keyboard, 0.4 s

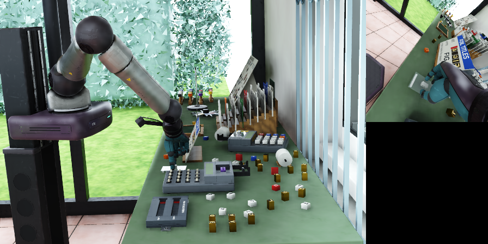R -57 478 1587, 0 100 0, 11 0 99, 16, tips 15 25 124, 15 68 125, 6 44 74, -10 40 66, -21 39 60. Base. Camera 501, -1 21 98, 100 5 0

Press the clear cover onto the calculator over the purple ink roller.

> r3 x16 thumb 1 16 -4 index 2 -16 -4 middle 0 0 -3 ring 0 0 -3 little 1 0 -2
